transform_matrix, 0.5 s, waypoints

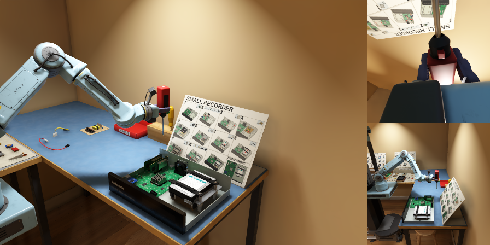R 754 -140 251, 97 -23 -7, 23 97 -1, 41. Base. Camera -118 -935 656, 72 58 -37, 63 -78 2
matrix: -0.067 0.235 0.970 0.754 0.008 0.972 -0.235 -0.140 -0.998 -0.008 -0.067 0.251; gripper: 0.041
base: 0.000 0.000 0.000

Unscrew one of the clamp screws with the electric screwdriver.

matrix: -0.060 0.426 0.903 0.621 0.021 0.905 -0.426 -0.286 -0.998 -0.007 -0.063 0.241; gripper: 0.032
